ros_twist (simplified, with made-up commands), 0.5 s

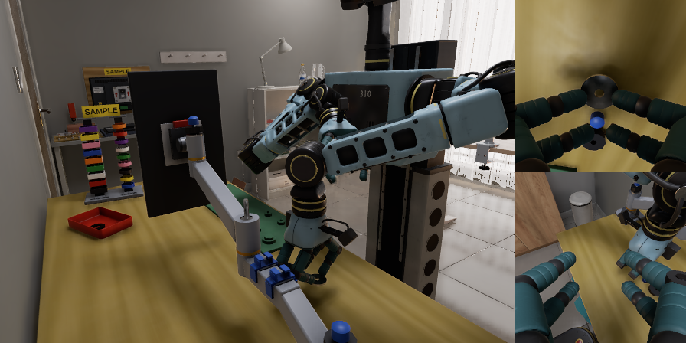R 310 174 986, 37 75 -56, 90 -44 0, 48, tips 19 -32 131, 19 32 131, -19 32 131, -19 -32 131. L 452 224 813, 1 0 -100, 97 23 1, 20, tips 19 17 109, 19 -19 109, -19 -13 107, -19 13 107. Base. Camera 794 665 1180, -47 -84 -27, -87 49 -4

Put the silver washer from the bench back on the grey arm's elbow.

right_twist: {linear: {x: 0.000, y: 0.000, z: 0.000}, angular: {x: 0.00, y: 0.00, z: 0.00}}
right_gripper: {position: 0.049}
right_thumb: {thumb_x: 0.000, thumb_y: 0.000, thumb_z: 0.000}
right_index: {index_x: 0.000, index_y: 0.000, index_z: 0.000}
right_middle: {middle_x: 0.000, middle_y: 0.000, middle_z: 0.000}
right_ring: {ring_x: 0.000, ring_y: 0.000, ring_z: 0.000}
left_twist: {linear: {x: 0.017, y: 0.000, z: 0.102}, angular: {x: 0.01, y: 0.00, z: 0.15}}
left_gripper: {position: 0.005}
left_thumb: {thumb_x: 0.000, thumb_y: 0.000, thumb_z: 0.000}
left_index: {index_x: 0.000, index_y: 0.000, index_z: 0.000}
left_middle: {middle_x: 0.000, middle_y: 0.000, middle_z: 0.000}
left_ring: {ring_x: 0.000, ring_y: 0.000, ring_z: 0.000}
cmd_vel: {linear: {x: 0.000, y: 0.000}, angular: {z: 0.000}}
